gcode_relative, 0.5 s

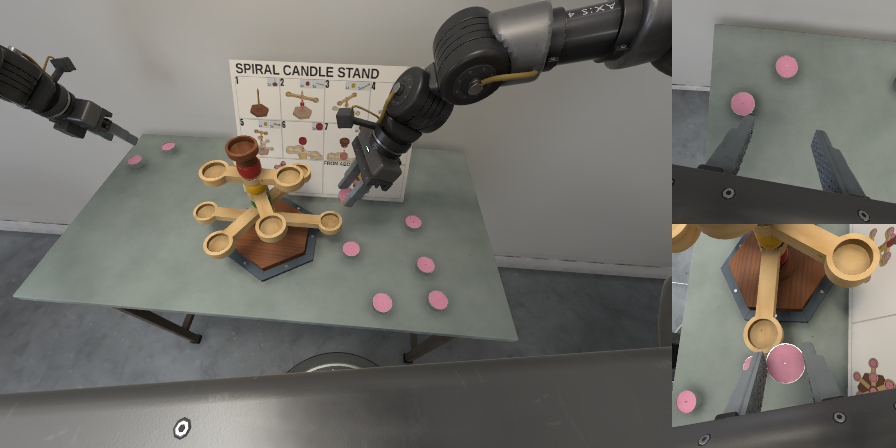R 469 -48 872, -6 50 -87, 99 12 0, 36. L 684 486 869, 41 -13 -90, -31 -95 0, 59. Base. Head -4 55. Camera 122 -4 1268, 57 -3 -82, -6 -100 0

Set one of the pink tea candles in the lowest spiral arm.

T1 G91 G1 X0.0 Y0.0 Z0.0 A0.0 B0.0 C0.0 S0.3
T2 G91 G1 X28.6 Y41.1 Z-51.8 A-1.0 B-3.3 C20.7 S55.8
